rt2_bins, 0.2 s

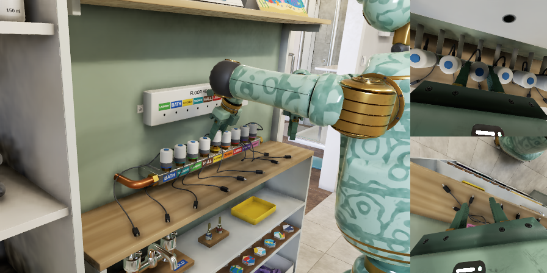R 462 -275 140, 3 2 -100, -59 81 0, 47. L 617 4 157, 42 0 -91, 0 -100 0, 36. Base. Camera -116 923 515, 62 -73 -30, -75 -66 5

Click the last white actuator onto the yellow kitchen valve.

0 128 128 128 128 128 128 145 128 128 118 128 128 128 255 128 128 128
